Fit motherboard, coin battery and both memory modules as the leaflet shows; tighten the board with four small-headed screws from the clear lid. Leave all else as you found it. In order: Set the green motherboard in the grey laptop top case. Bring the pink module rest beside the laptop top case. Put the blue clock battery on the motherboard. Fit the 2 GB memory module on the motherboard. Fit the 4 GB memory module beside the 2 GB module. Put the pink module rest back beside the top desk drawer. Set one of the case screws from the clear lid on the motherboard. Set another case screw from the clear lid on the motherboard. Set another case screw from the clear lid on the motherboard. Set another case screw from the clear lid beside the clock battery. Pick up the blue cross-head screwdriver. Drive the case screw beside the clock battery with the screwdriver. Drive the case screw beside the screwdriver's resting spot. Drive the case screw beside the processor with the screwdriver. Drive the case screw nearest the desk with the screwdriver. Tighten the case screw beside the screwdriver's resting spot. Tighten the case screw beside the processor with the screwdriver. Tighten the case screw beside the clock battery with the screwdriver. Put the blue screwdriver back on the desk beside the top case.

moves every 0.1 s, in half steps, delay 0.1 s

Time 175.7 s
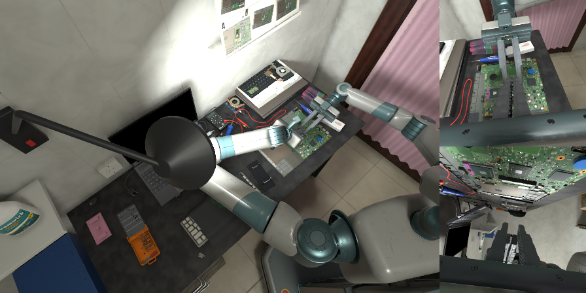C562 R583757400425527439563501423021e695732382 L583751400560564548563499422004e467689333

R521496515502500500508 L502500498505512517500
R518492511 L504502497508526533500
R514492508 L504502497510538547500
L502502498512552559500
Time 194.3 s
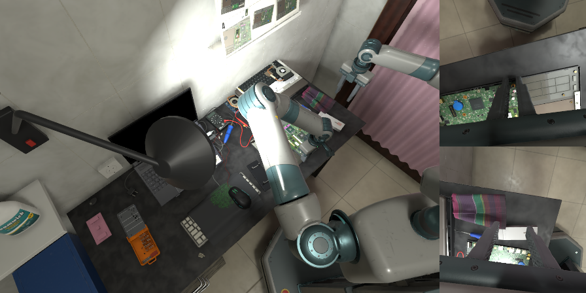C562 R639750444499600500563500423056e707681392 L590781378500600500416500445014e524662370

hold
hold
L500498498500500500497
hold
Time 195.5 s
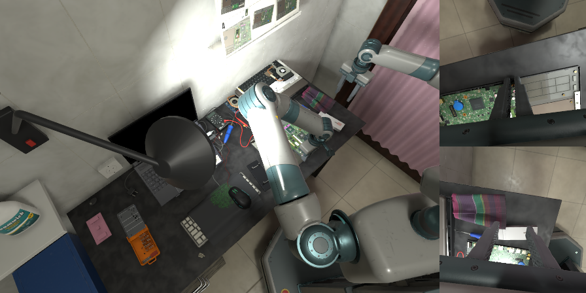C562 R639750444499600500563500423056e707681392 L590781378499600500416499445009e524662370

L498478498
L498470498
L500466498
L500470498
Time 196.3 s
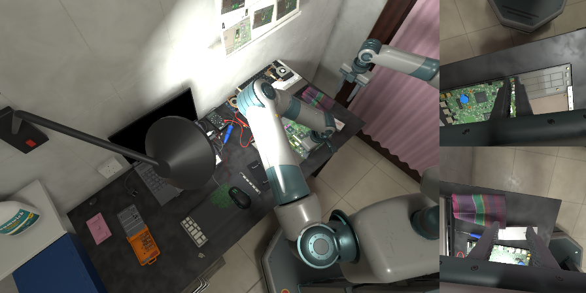C562 R639750444499600500563500423056e707681392 L590774378499600500416499445009e523656369

L483492495502496500500
L460482489502488500516
L424468481500476500500
L394456476500466498517e381492445
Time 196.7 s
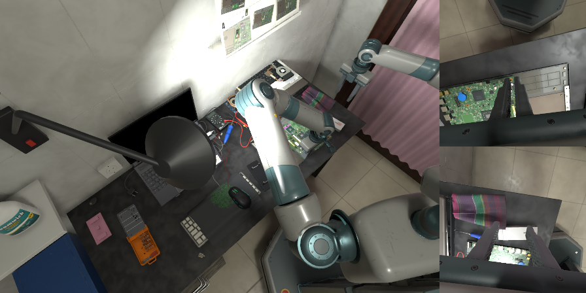C562 R639750445499600500563500423056e707681392 L588773377499600500418500443021e520654368

L373448471500460498500e355490425
L362446467500456500513e351490410
L358444465498456500500e350502394
L358446464498454502506e356504383
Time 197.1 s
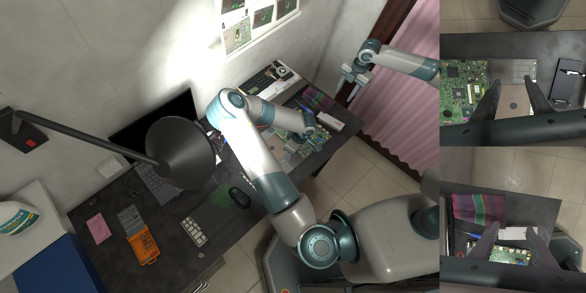C562 R639750444499600500564500423056e707681392 L567764373501600501433501425051e497651355

L358454455498452502500e371504374
L359466447498450502500e384502368
L361480435498446502500e390512358
L359490425498444502500e399526347
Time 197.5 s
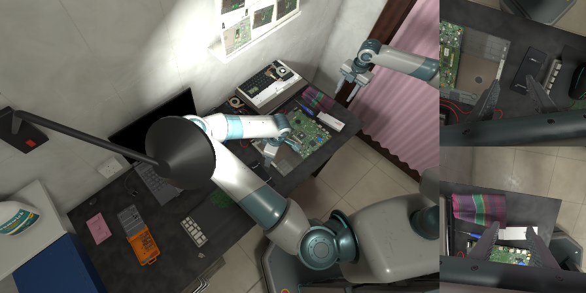C562 R639750444499600500563500423056e707682392 L541756365500600500458501409057e472652332

L360498418500442502500e406540333
L362500416498442502500e417552324
L362500416498442502500e432568317
L362500416498442502500e447588308
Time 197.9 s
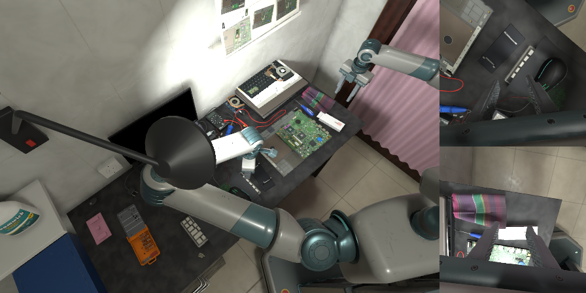C562 R639750444499600500563500423056e707681392 L516755352501600501492501400057e453658301

L364500420498444502500e466606315
L366500419498444502500
L366500419498444502500
L362498418498442502500e519598353
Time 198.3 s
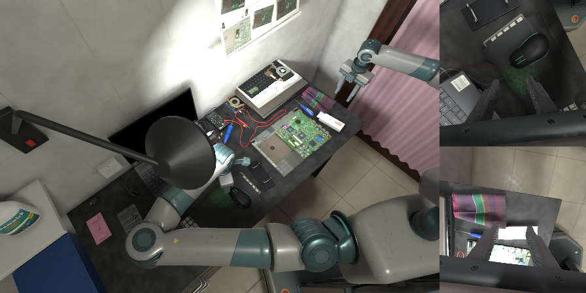C562 R639750444500600500563500423056e706682392 L491755338501600501527501404057e446678265

L360498416496442503500e529574371
L353498414497440505500
L351498410496438503500
L358498415496442503500
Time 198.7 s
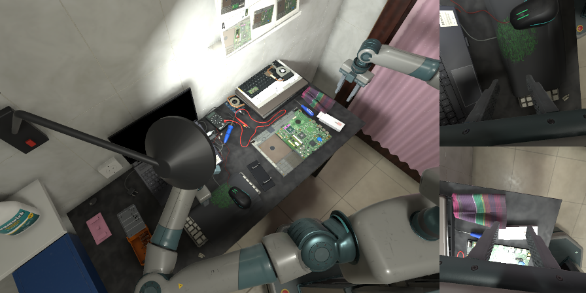C562 R639750444500600500563500423056e706682392 L467755323501600501559500420057e451695239

L359500421496442503500
L360502429499442504500
L362510451499444504500
L364518475499448504500
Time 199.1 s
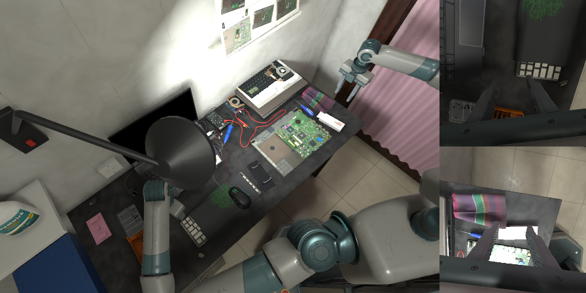C562 R639750444500600500563500423056e706682392 L442756309502600500584499446057e457700226

L366530501498450502500e477478544
L367536517498450502500e472478562
L368540525499450504500
L373538526499452504500
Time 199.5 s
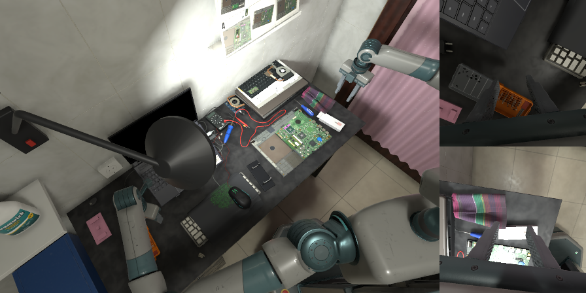C562 R639750444500600500563500423056e706682392 L418761307502600500597498476057e454698231

L388540521499458504500
L409542516501466504500
L442538508501480506500
L470528503501490506500
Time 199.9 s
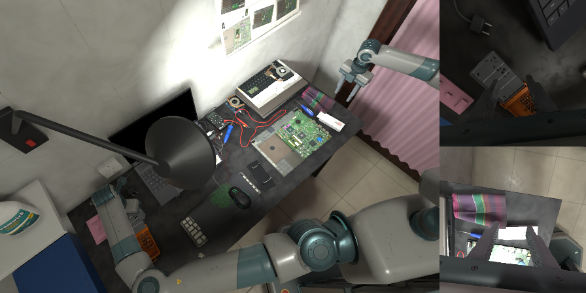C562 R638750444500600500564500423056e706682392 L397769311502600499600498503057e449691245

L488516502
hold
hold
hold
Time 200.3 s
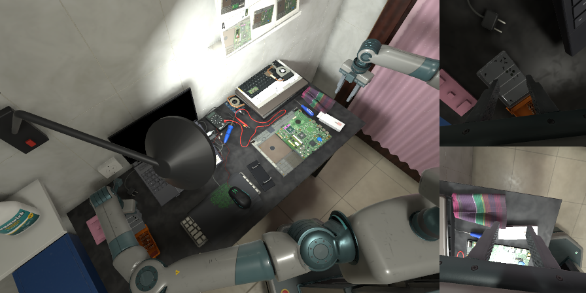C562 R639750444500600500563500423056e707682392 L393774311500600500600500507057e448689248

L502496498500500500500
hold
L502496498500500500488
L503500495500498500500
L505506491500496500476
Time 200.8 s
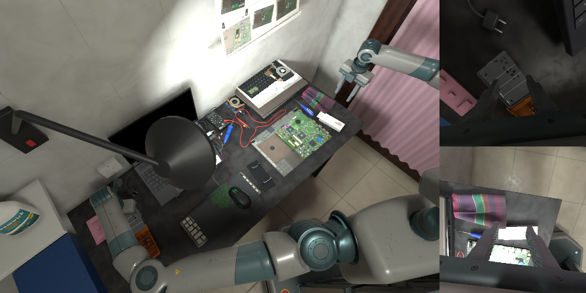C562 R639750444500600500563500423056e706682392 L393774311500600500600500507046e448689248

L507514485500494500500e499496496
L507520481500494500489
L507520481500494500500
L507516485500494500500
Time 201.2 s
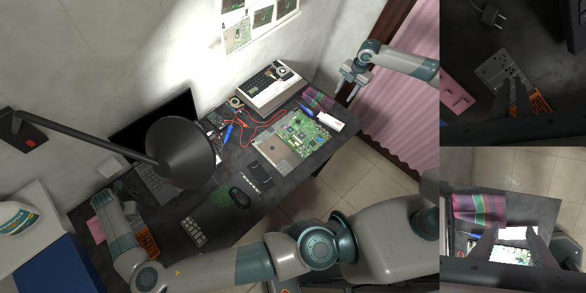C562 R639750444500600500563500423056e706682392 L394776309500600500599500510011e448689247

hold
hold
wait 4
L504496499
hold
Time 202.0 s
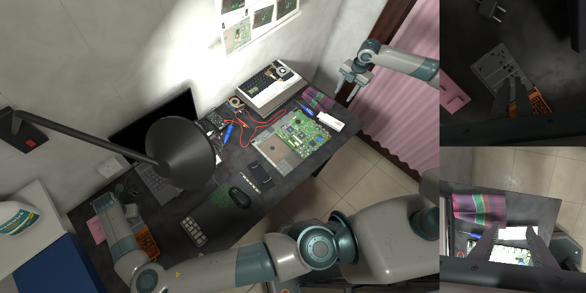C562 R639750444500600500563500423056e706682392 L394779308500600499599500513011e449689246

hold
hold
L502502498
L502510498
L502518498502500502500
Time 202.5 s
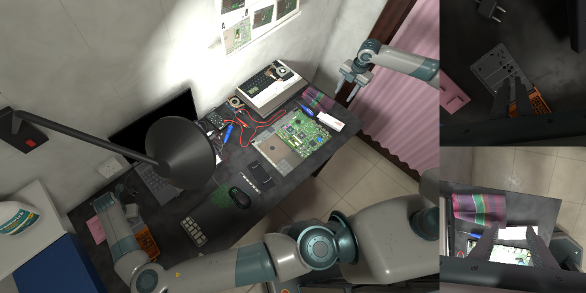C562 R639750444500600500563500423056e706682392 L395779308500600499599500513011e449689245

L502520498
L502518498
L502510500
hold
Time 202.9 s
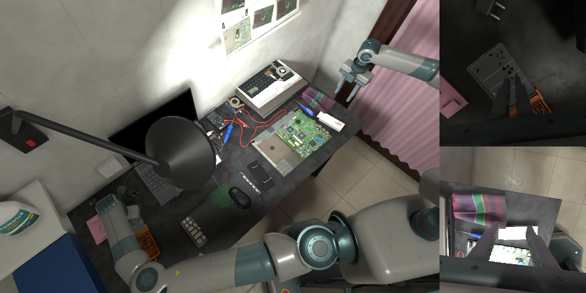C562 R639750444500600500563500423056e706682392 L395783307500600500599500513011e449689246

hold
L504498497
hold
hold
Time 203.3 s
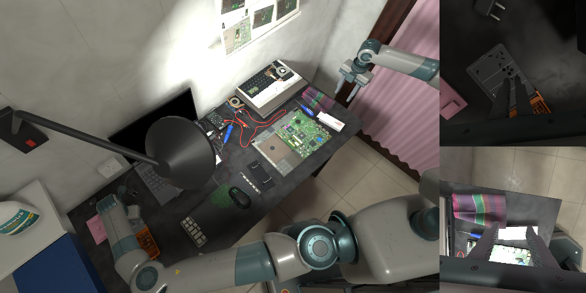C562 R639750444500600500563500423056e706682392 L395783308500600500599500513010e449689246

hold
L502498498500500500497
hold
L502498498500500500497
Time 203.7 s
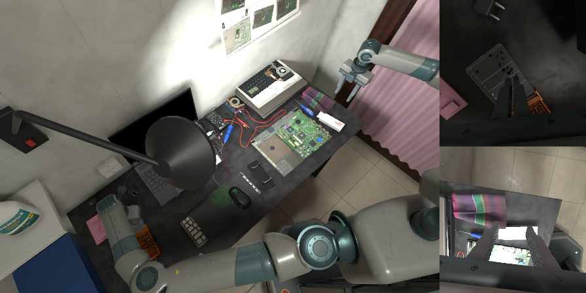C562 R639750444500600500563500423056e706682392 L395783308500600500599500513005e449689246

hold
hold
hold
hold
L502496498500500500509
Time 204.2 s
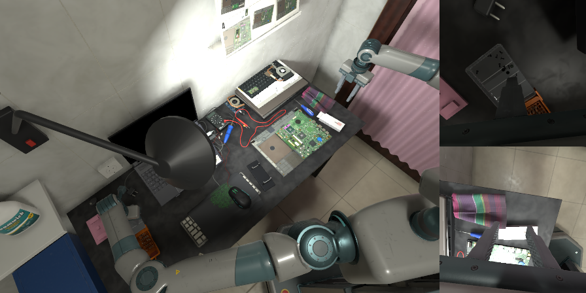C562 R639750444500600500563500423056e706682392 L395783308500600500599500513000e449689246

hold
L502492500
L502484500
L502474500500500500514
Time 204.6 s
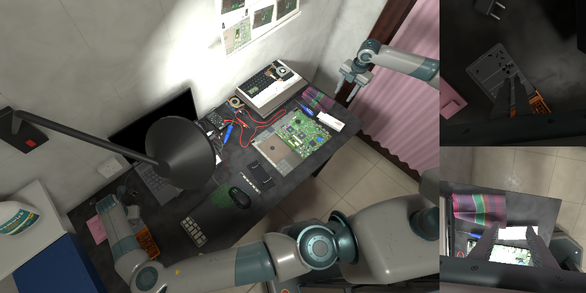C562 R638750444500600500564500423056e706682392 L395783307500600500599500513008e449689246

L503466504
L501462508500500500530
L500462512
L500468514500500500509
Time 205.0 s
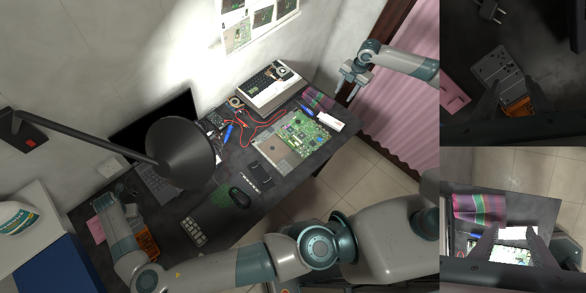C562 R639750444500600500563500423056e706682392 L395777308500600500599500513052e449689245

L500474514
L502482510
L501488506
hold
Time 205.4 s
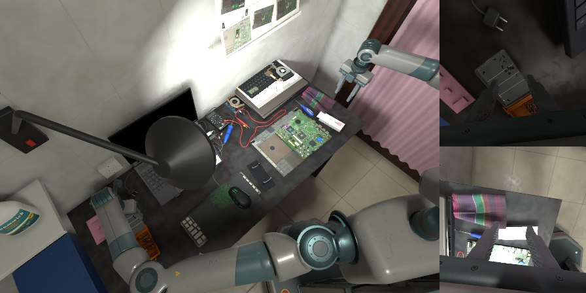C562 R639750444500600500563500423056e706682392 L394774311500600500599500513060e448688247

hold
hold
L504502497500508500485
L505506495500518500460
L507514493500530500470
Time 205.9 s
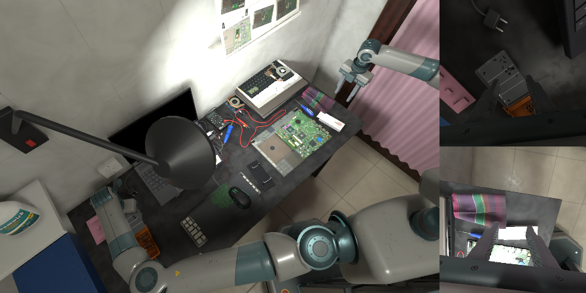C562 R639750444500600500563500423056e706682392 L394774311500600500599500512045e448688247

L509516490500538502480
L509516490500536502500
L507512493500528500500
L506506497500516500500
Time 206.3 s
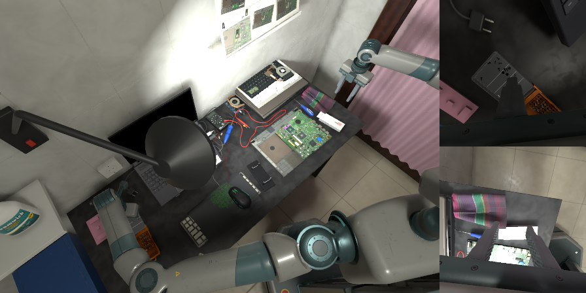C562 R639750444500600500563500423056e706682392 L395777310500600500600500491000e449688246

hold
L502498498
hold
hold
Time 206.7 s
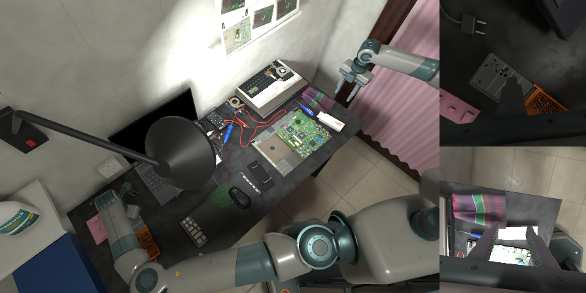C562 R639750444500600500563500423056e706682392 L396778310500600500599500484000e449688246

L502504498
L502510500
L502516500
L502518498
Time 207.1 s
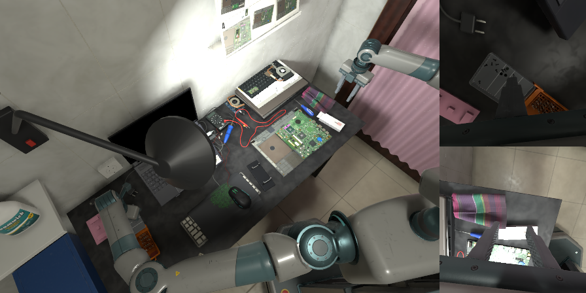C562 R639750444500600500563500423056e706682392 L395779310500600500599500484000e449688246

L502514498
L504508497
L502502500502502500500
hold
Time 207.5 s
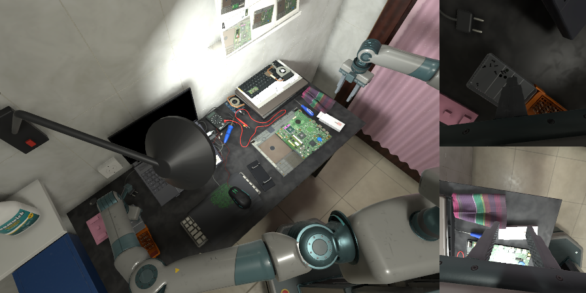C562 R639750444500600500563500423056e706682392 L395782310500600500599500484000e448688247

hold
L502498498500500500500
hold
hold
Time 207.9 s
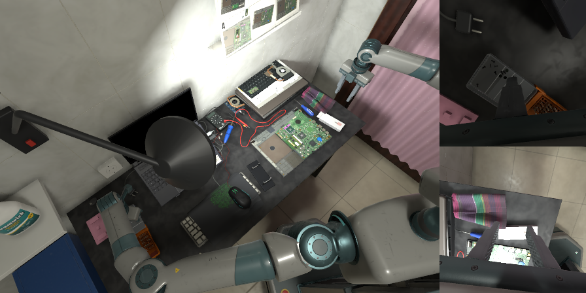C562 R639750444500600500563500423056e706682392 L395782310500600501599500483000e448688247

L501498496
L501498494
L500498490
L500498488
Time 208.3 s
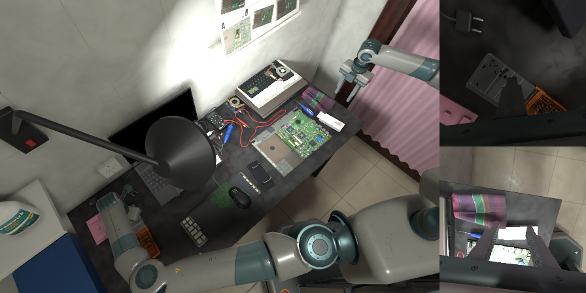C562 R639750444500600500563500423056e706682392 L395782309500600501599500483000e448688247

L501498484
L501498484
L500496486
L500496490
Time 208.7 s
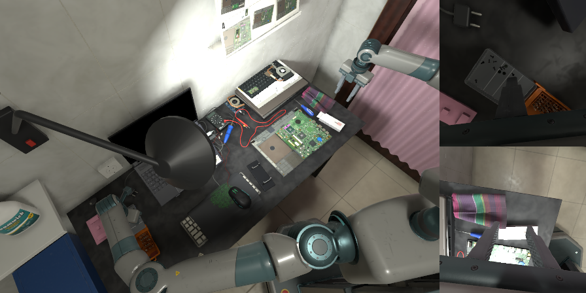C562 R638750444500600500563500423056e706682392 L395782307500600500599500484000e449689245

L501496494
hold
hold
L502492498
L502486500
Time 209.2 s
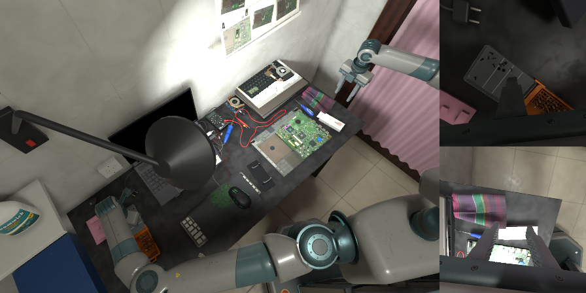C562 R639750444500600500563500423056e706682392 L395782306500600500599500483000e449689244

L502478502
L505470503500500500529
L510468509
L511468514500500500526
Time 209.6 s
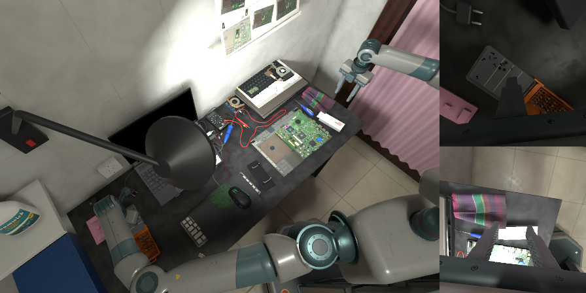C562 R639750444500600500563500423056e706682392 L395779306500600500599500484010e449689244

L511476514
L508482511
L507490505
hold
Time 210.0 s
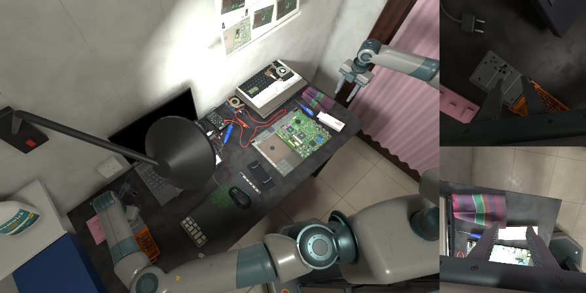C562 R639750444500600500563500423056e706682392 L396775308500600500599500484036e449688244

hold
hold
L502504498500500500487
L499512496500502500474
L499518496
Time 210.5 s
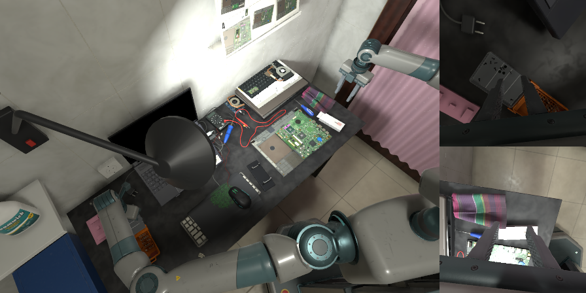C562 R639750444500600500563500423056e706682392 L397775309500600500599500484024e449688244

L499516496500502502500
L499510496
hold
hold
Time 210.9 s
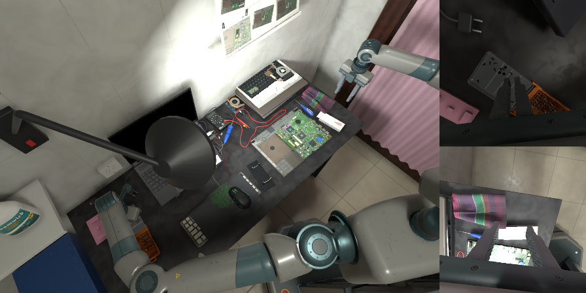C562 R638750444500600500563500423056e706682392 L396778308500600500598500482009e449688244

hold
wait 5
L502504500
L502512500
L502518500
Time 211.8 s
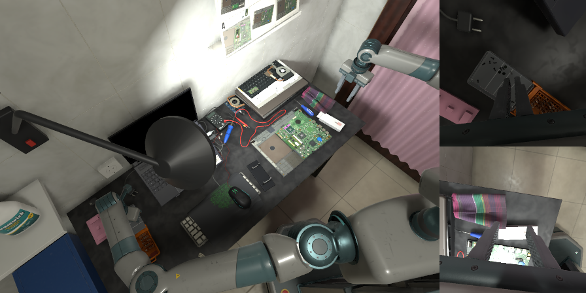C562 R639750444500600500563500423056e706682392 L396779308500600500598500482009e449688244

L502520498498502498500
L502516500
L502510500500500500500
hold
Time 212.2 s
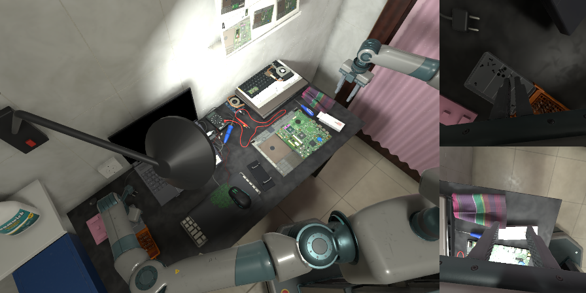C562 R639750444500600500563500423056e706682392 L396783308500600500598499482009e448688247

hold
hold
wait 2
L502496498
L502496500
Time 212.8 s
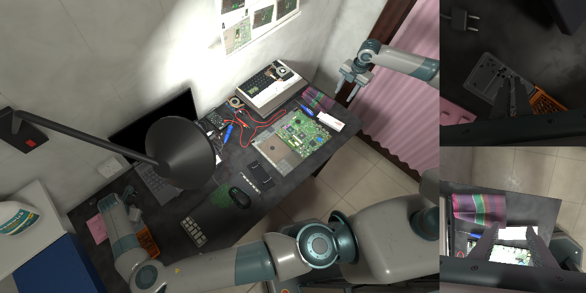C562 R639750444500600500563500423056e706682392 L396783308500600500598500482009e448688247

L503496504
hold
L503496504
L500496502
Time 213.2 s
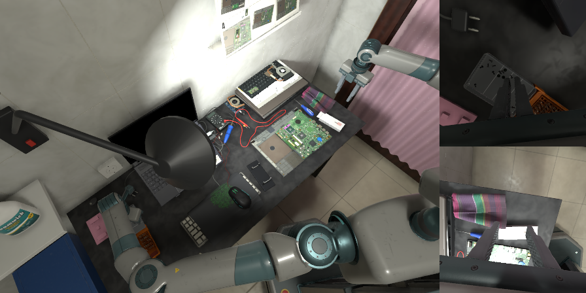C562 R639750444500600500563500423056e706682392 L396783309500600500598500482009e448688247

L500496502
L500498502
L500498502
hold
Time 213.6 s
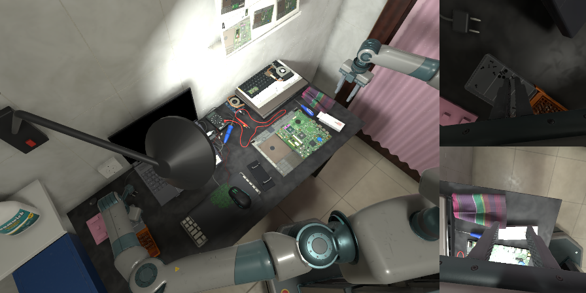C562 R639750444500600500563500423056e706682392 L396783309500600500598500482009e448687248

hold
hold
hold
L502496500
hold
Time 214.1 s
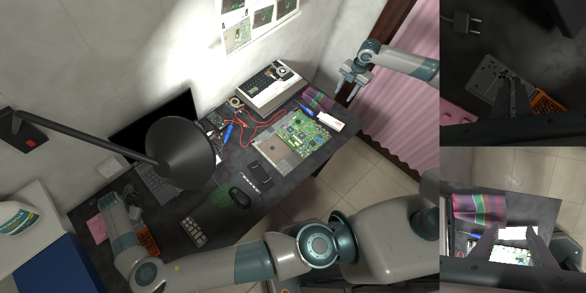C562 R639750444500600500563500423056e706682392 L396783310500600500598500482009e448687248

L500496502
hold
L500498502
L500498500
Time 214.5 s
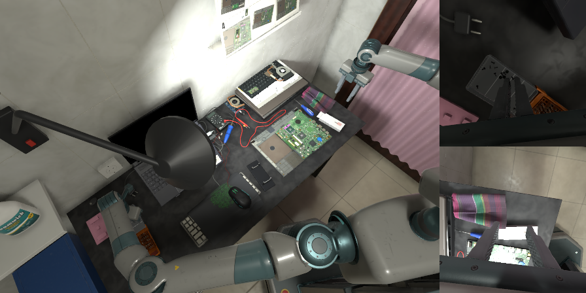C562 R639750444500600500563500423056e706682392 L395783310500600500598500482009e448687249

hold
hold
hold
hold
L502496498500492500500
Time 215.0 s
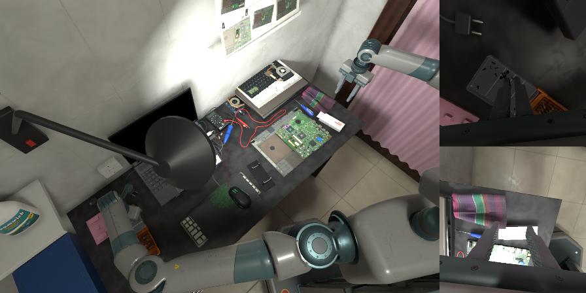C562 R639750444500600500563500423056e706682392 L395783310500600500598500482009e448687249

L502496498500482500500
L502496500500476500500
L504496499500474500500
L504496499500474500500
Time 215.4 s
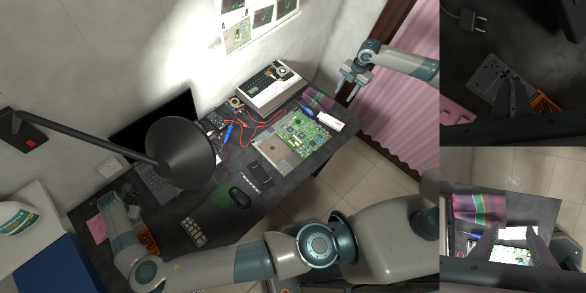C562 R639750444500600500563500423056e706682392 L395783310500600500600500491009e448687249

L504498497500474500500
L502498498500474500500
L502498500500474500500
hold
